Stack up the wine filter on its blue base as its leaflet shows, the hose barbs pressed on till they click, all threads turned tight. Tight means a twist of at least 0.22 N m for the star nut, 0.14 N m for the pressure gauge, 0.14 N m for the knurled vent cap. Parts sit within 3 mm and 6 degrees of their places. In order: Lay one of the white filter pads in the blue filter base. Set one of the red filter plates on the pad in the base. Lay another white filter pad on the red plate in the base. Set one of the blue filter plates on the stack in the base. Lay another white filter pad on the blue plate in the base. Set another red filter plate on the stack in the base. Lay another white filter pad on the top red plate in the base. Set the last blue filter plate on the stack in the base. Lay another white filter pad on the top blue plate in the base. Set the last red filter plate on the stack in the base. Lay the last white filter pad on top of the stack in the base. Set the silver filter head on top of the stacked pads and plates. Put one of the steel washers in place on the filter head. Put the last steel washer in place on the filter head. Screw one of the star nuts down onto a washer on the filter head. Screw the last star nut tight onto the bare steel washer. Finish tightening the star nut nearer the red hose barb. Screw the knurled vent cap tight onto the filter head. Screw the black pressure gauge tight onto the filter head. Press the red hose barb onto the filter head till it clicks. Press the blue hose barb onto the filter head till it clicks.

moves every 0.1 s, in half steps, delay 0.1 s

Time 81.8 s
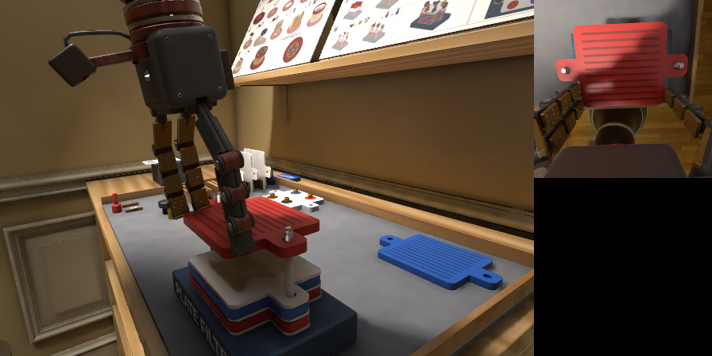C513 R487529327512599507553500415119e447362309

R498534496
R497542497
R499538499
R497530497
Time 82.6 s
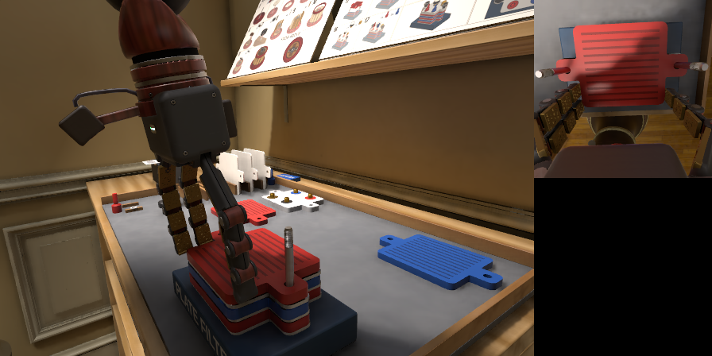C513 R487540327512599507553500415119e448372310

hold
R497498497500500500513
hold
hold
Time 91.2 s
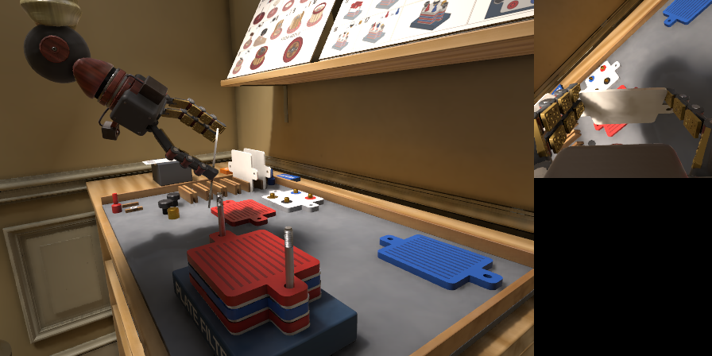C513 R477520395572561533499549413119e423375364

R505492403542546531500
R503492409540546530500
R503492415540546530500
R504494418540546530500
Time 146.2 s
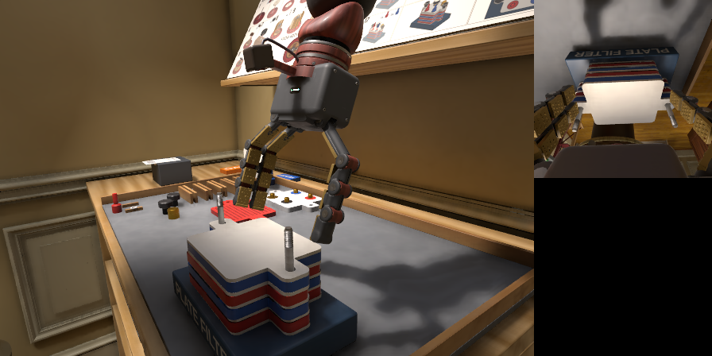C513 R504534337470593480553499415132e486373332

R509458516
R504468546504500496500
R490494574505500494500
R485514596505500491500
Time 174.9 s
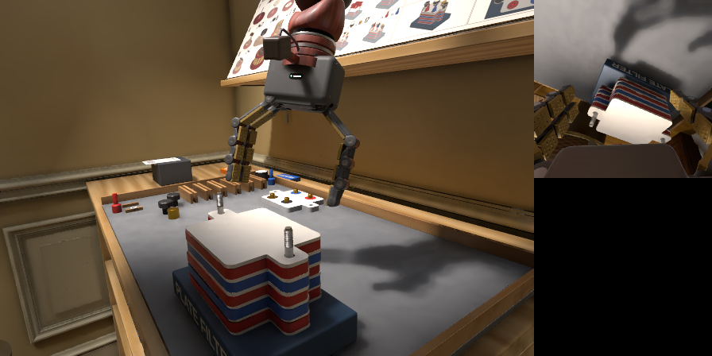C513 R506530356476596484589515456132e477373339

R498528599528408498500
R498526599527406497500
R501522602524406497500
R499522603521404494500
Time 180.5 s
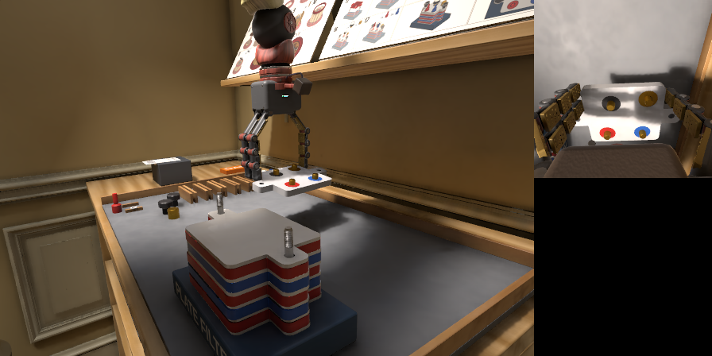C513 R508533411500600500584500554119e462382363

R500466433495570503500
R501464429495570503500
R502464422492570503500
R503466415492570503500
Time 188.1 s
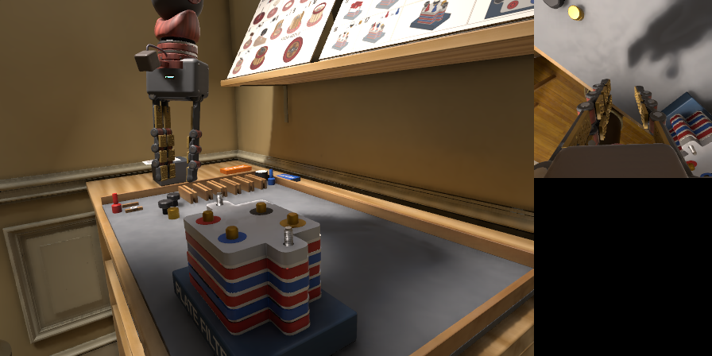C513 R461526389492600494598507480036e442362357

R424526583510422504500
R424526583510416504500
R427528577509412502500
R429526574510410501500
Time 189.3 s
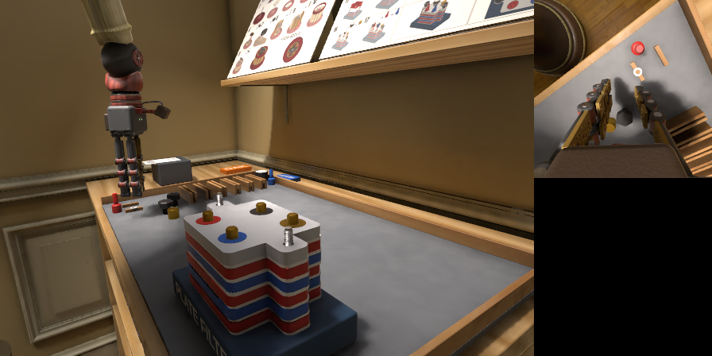C513 R423543432498600498493502600036e414382382

R477512523504438498500
R484504515503460500500
R492500503503480500500
hold
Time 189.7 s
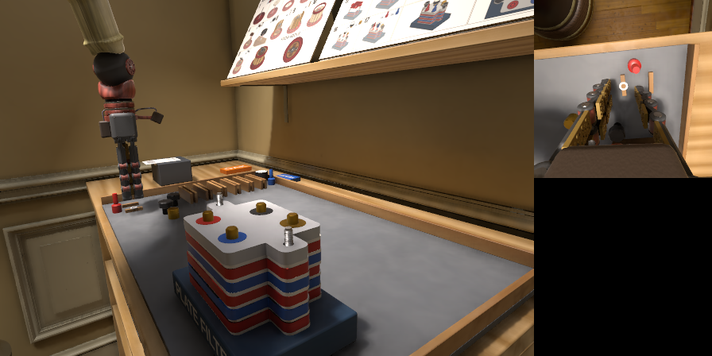C513 R418546438500600499450501587036e410386385

hold
R501506499
R503518497
R503524497
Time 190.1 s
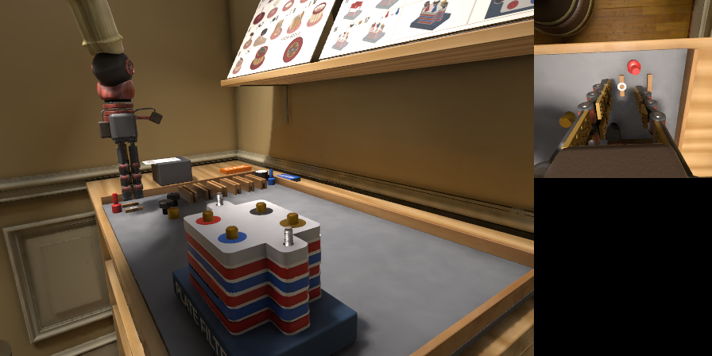C513 R418547438500600500447500585036e410388385

R500522497
R500518497
R498516496
hold
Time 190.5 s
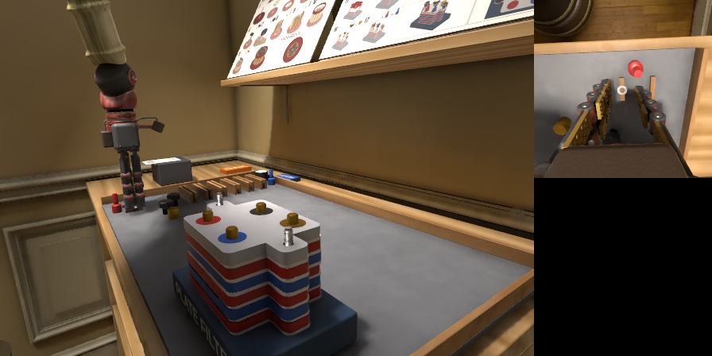C513 R419553438500600500448500585036e411392387

hold
hold
R500496497500500500473
hold
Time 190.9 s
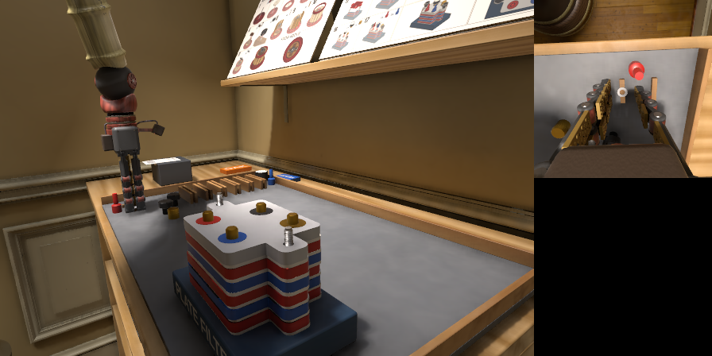C513 R419554438500600500448500585036e411392387

hold
hold
hold
hold
hold
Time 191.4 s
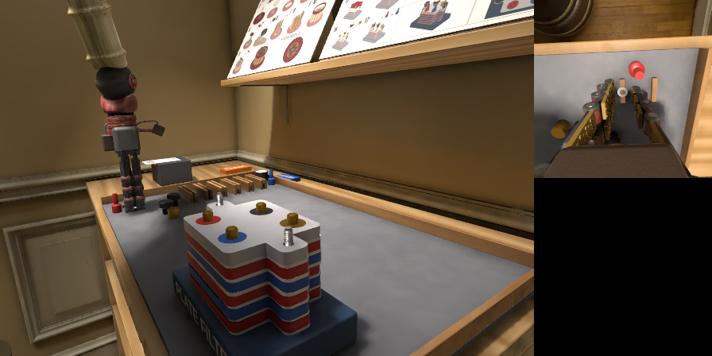C513 R419554438500600500448500585018e411392387

hold
hold
hold
hold
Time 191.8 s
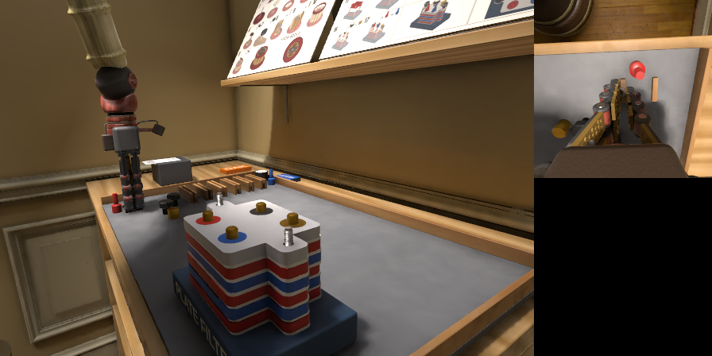C513 R419553438500600500448500585008e411392387

hold
hold
hold
R500496497
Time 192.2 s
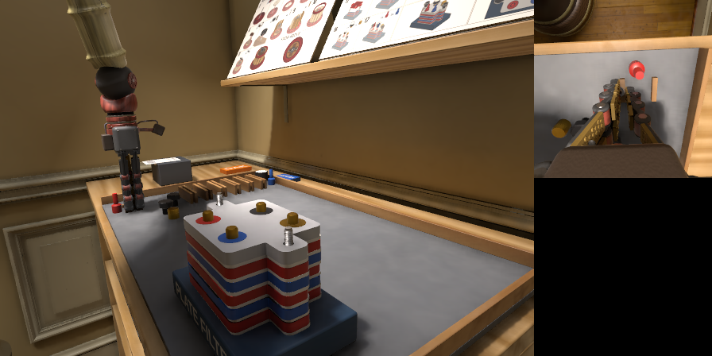C513 R419553438500600500448500585008e411392387

hold
hold
hold
hold
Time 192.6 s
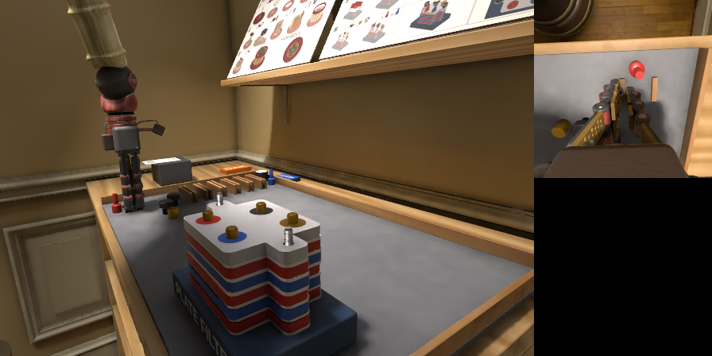C513 R419553438500600500448500585008e411392387

hold
hold
hold
R499496499500500500528
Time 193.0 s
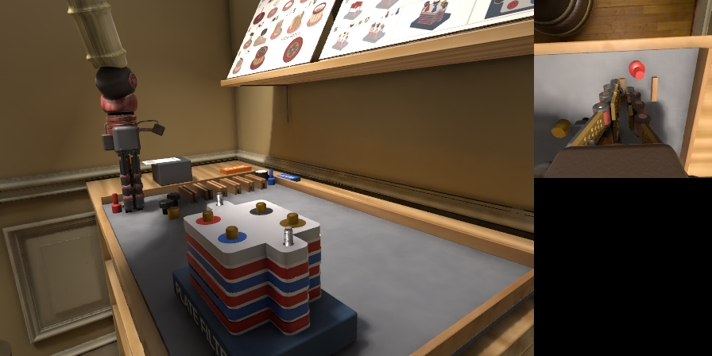C513 R419553438500600500448500585008e411392387

hold
hold
hold
hold
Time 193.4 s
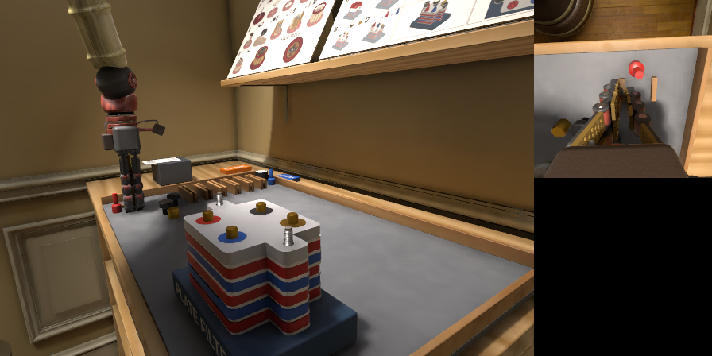C513 R419553438500600500448500585008e411392387

hold
hold
hold
hold
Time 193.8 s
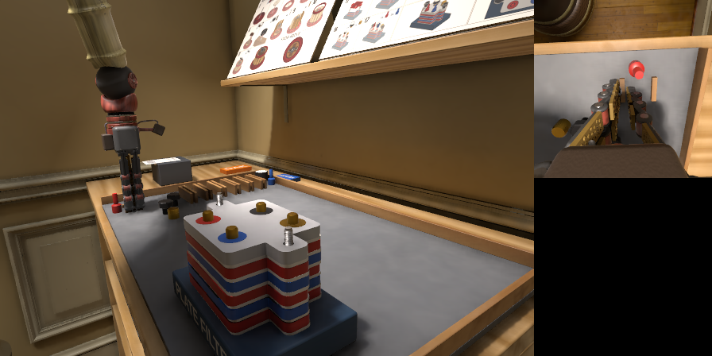C513 R419553438500600500448500585018e411392387

hold
hold
hold
R498494496
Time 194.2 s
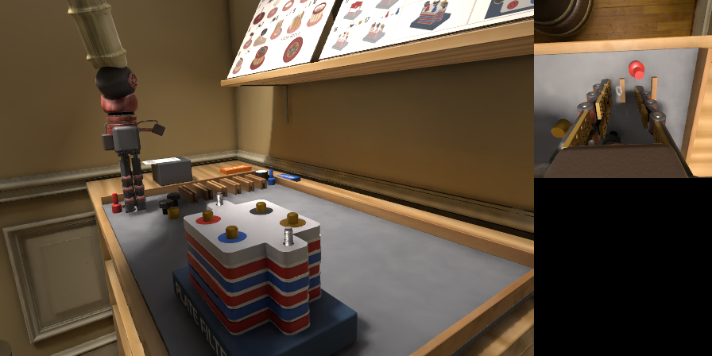C513 R419553438500600500448500585036e411392387

R498482496
R500468497
R500462497
R499466492
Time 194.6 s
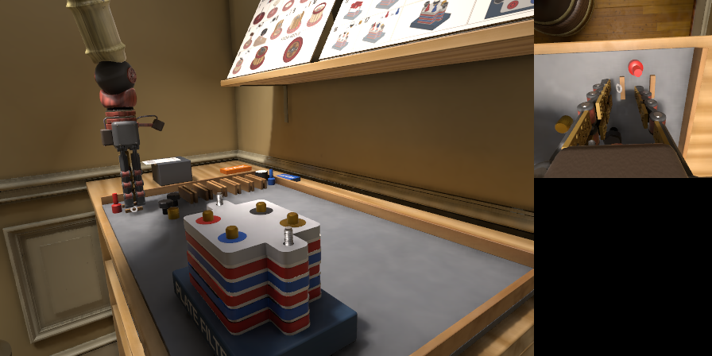C513 R419550438500600500448500585036e411390386

R499476492
hold
hold
R499498499
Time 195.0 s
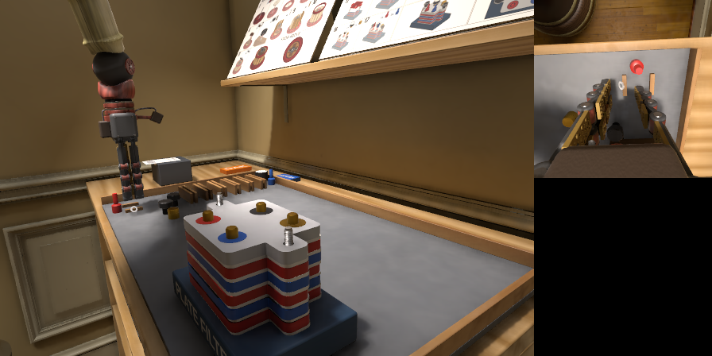C513 R419546437500600500448500585036e410386384

R500498497
R505508488503500500500
R511520478
R510526480
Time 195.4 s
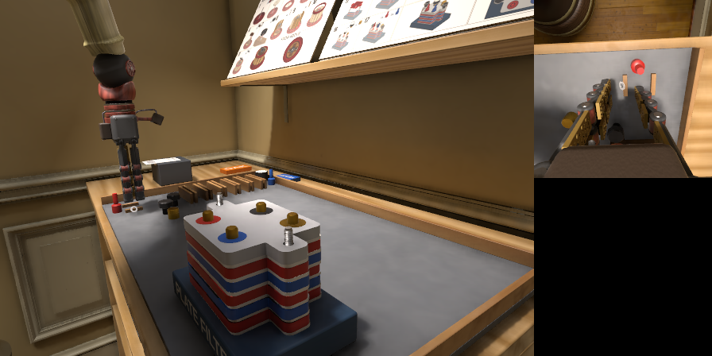C513 R419548436500600500448500585036e411386384

R505524488
R502514491
R503504487
R506496487
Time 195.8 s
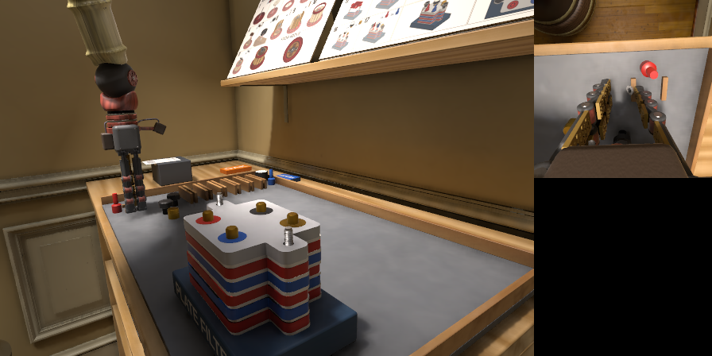C513 R421553434500600500448500585036e412390385

R508494485
R508494485
R508494485
R504486490
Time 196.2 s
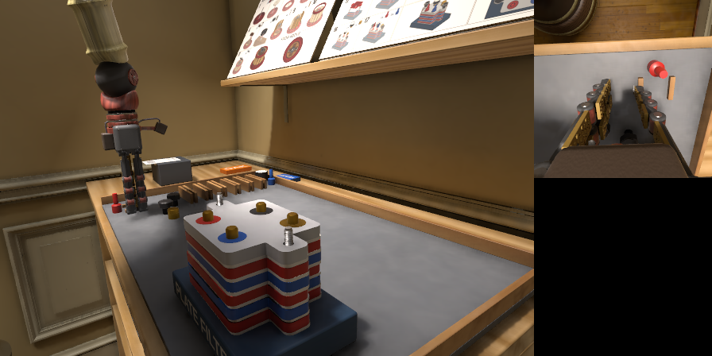C513 R423552431500600501448499585036e413389384

R501478493
R500472497
R498474496
R499482499
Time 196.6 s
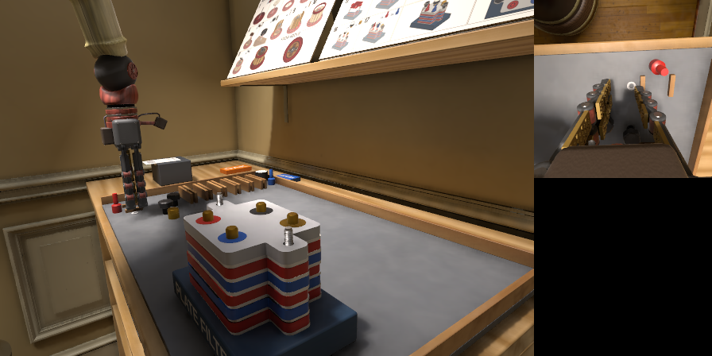C513 R423549430500600501448499585036e414386383

hold
R500498497
hold
hold
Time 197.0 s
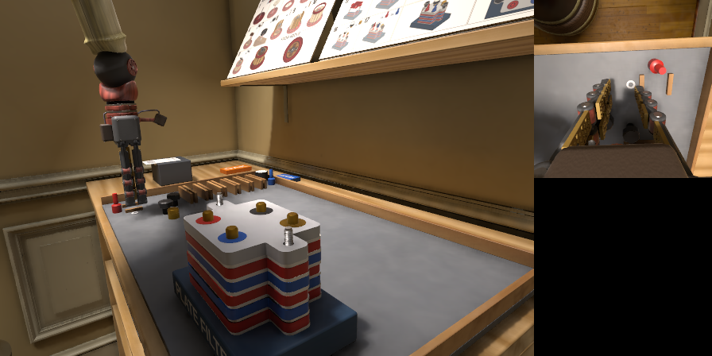C513 R423547430500600501448499585036e414385382

hold
R499494499501526499471
R501496501504552496500
R503496503507578495500
R501498501510592495500
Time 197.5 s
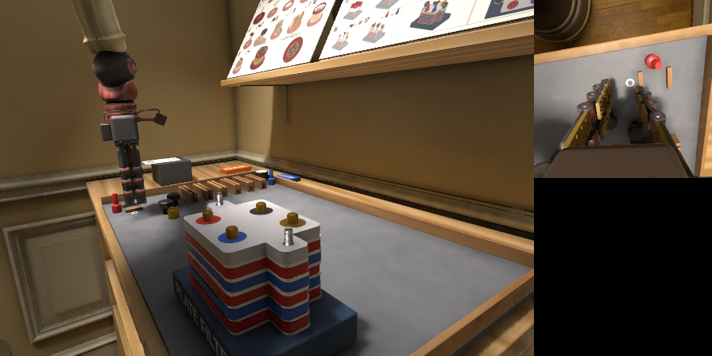C513 R423547431501600502463499593035e413384382

R502496504510598495500
R502494504511598496500
R503494505513598498500
R503496503514600499500
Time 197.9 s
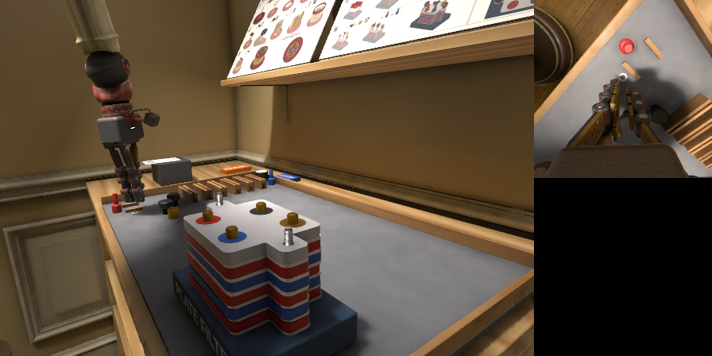C513 R424547432507600506528493596005e411384381

R503496503516602500500
R503496503517602502500
R503496503519604503500
R503496503520604504500
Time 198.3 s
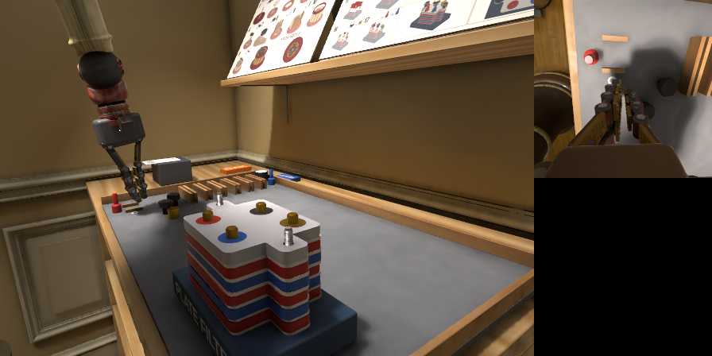C513 R425547433513599510588484545004e408386377

R503496503522606506500
R503496503524606506500
R503496505526604507500
R503496503526600510500
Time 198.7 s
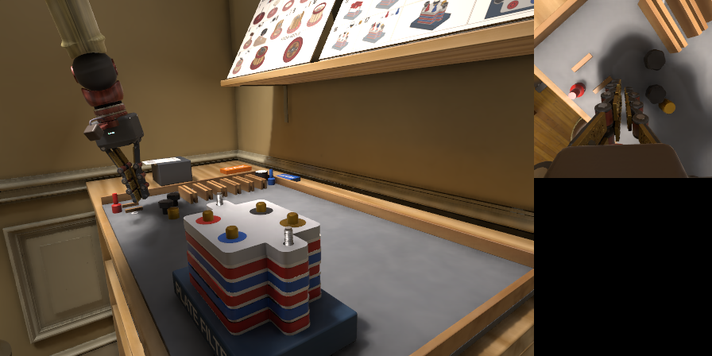C513 R426547435517598514597485481004e407389372

R503496503523586510500
R501496501519564506500
R500496500511538502500
R499496499504518501500
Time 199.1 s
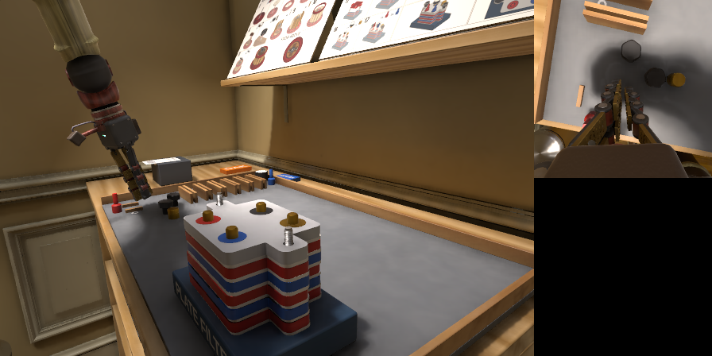C513 R427547436521596518569498428004e405393365

hold
hold
hold
R501510496
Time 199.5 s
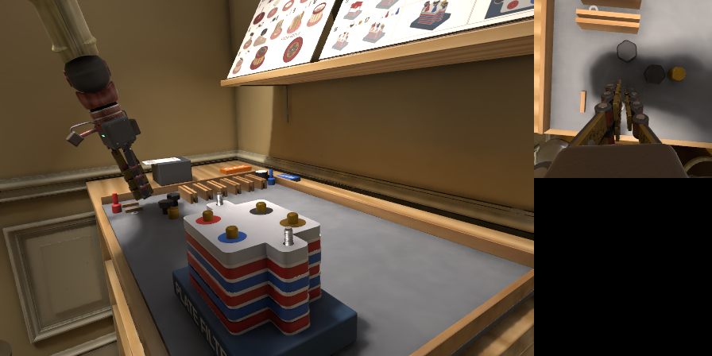C513 R427547436522596518563500422004e404394364

R503524497
R503530497501498499500
R501524501
R499518499
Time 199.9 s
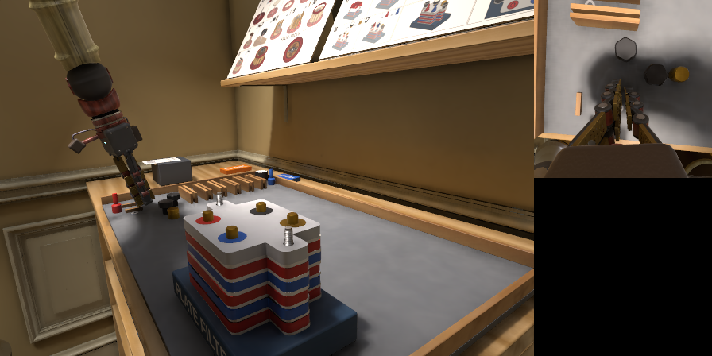C513 R427551436522596518564499423004e405398365

R498512496501500501500
R500504497
hold
hold
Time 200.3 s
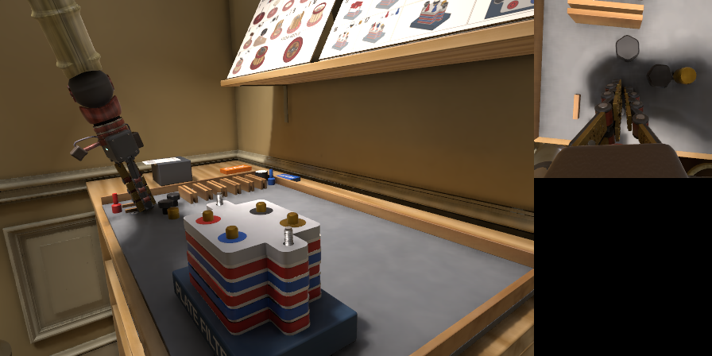C513 R427554436522596519564500423004e405400366

R500500497
R498498496
R497498495
R492498491
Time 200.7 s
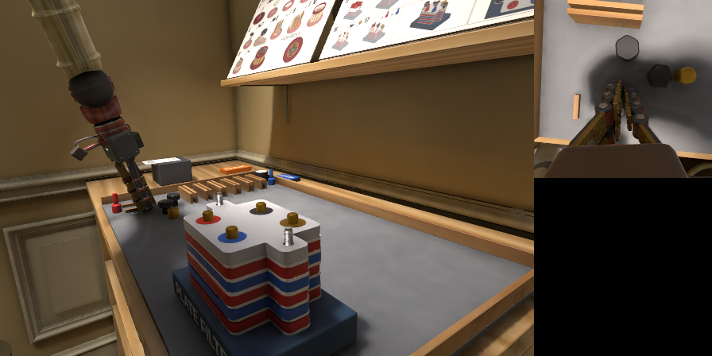C513 R427554436522596519564500423004e405400366

R489498488
R489498485
R491498486
R491500489
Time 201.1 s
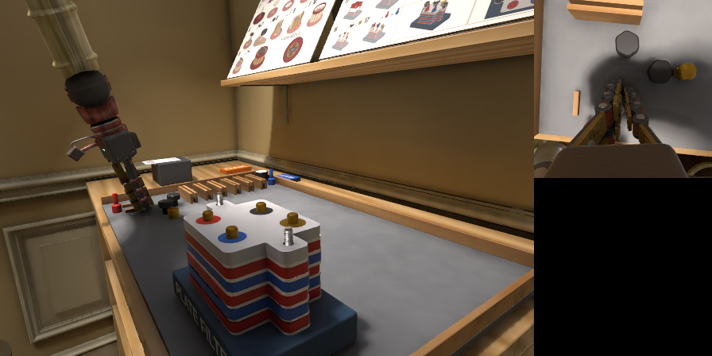C513 R426554435522596519564500423004e404400365

R491498489
R491498489
R492498488
R491498489
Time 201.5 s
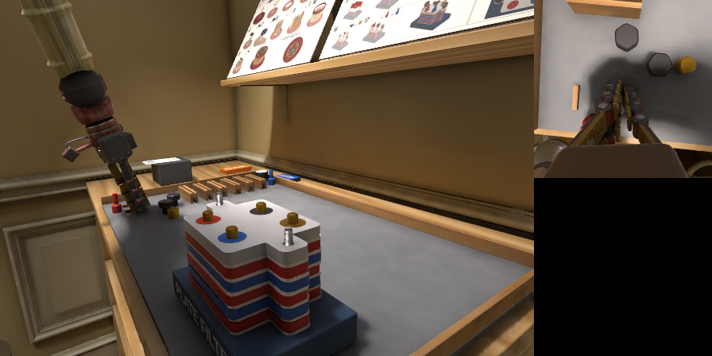C513 R424554434522596519564500423004e403399363

R491498489
R491498489
R491498489
R489498488
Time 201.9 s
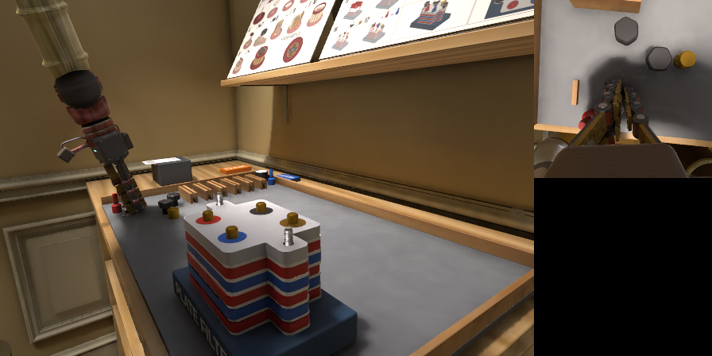C513 R423554432522596519564500423004e402399363

R489498488
R491498489
R491498489
R491498489
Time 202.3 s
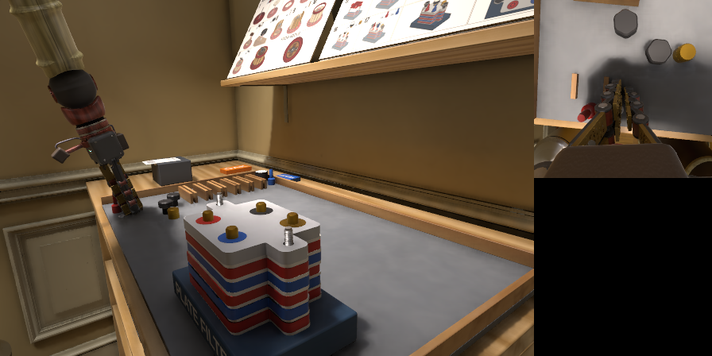C513 R421554431522596519564500423004e401399362

R491498489
R492498491
R492498491
R491498489
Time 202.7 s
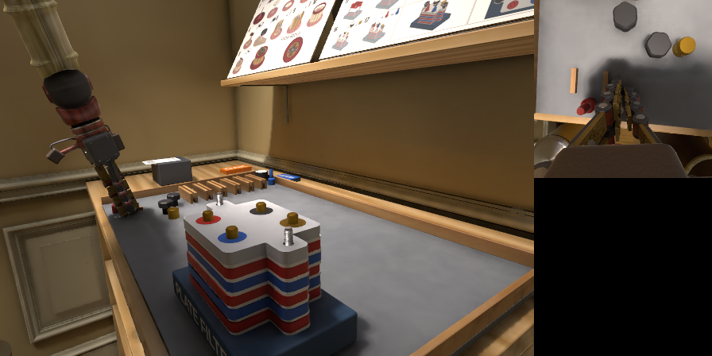C513 R419554429522596519564500423004e400399360

R491498489
R491498489
R493498493
hold
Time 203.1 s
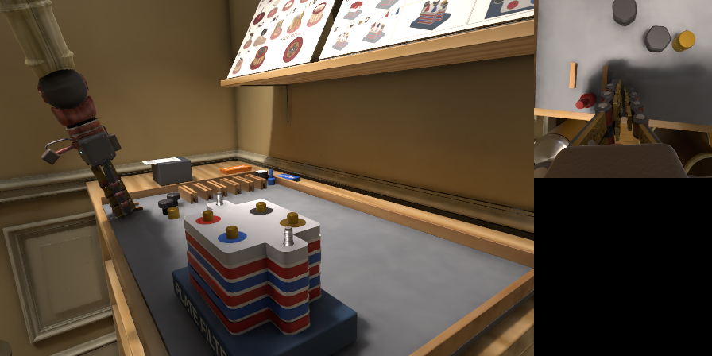C513 R417554428522596519564500423004e399399359

hold
hold
R497498495
R494498492
R494498492
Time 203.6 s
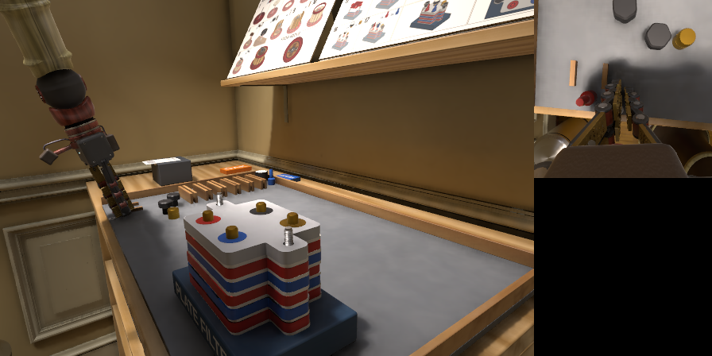C513 R417554428522596519564500423004e399398359

hold
R500490497
R501480499499498499516
R500462500493488496500
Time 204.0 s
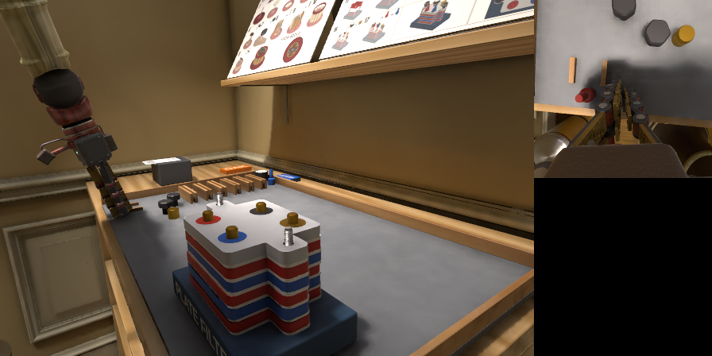C513 R416553427522596518564500423004e399397359

R497450497483476495500
R493450496468456493500
R491458495454438491500
R487470494444426493500e487496563
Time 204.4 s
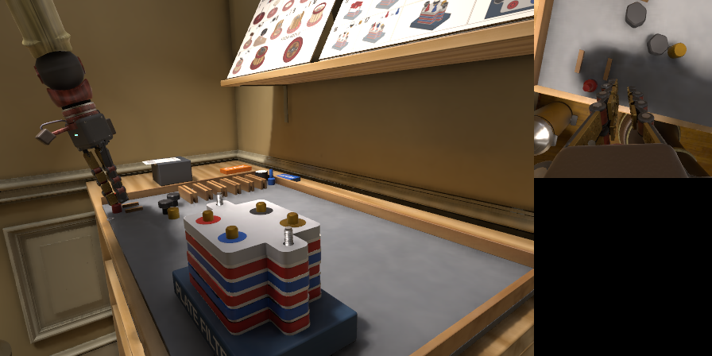C513 R416545426523597509579487440019e398390363

R484480494442422499500
R481494491439420505500
R481504491440422511500
R484518491441426515500
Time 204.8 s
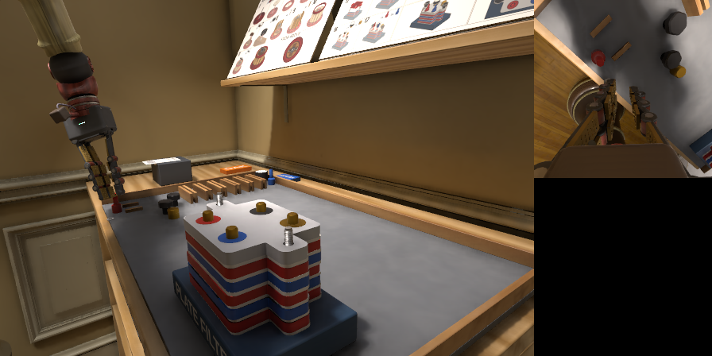C513 R413542426525595481597475499020e396390374

R488526492446430519500
R493528493456444517500
R494522495468460515500
R498512496484478509500
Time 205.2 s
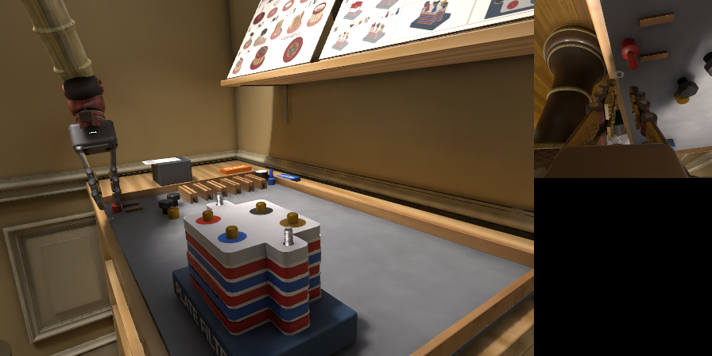C513 R410548425526588460588495547020e394404385

hold
hold
hold
R497512497
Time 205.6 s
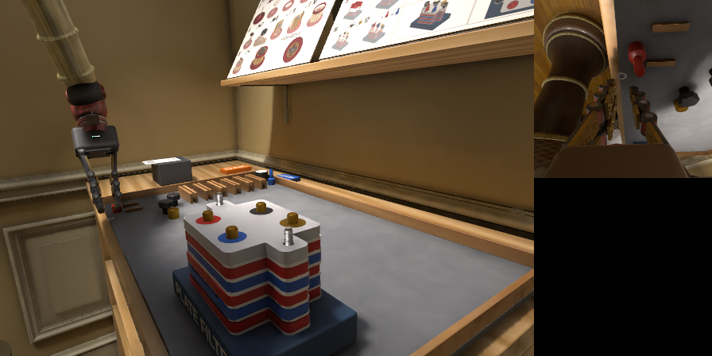C513 R410549424526587457585500553020e394407387

R497526497
R498526496
R500512497
R500504497
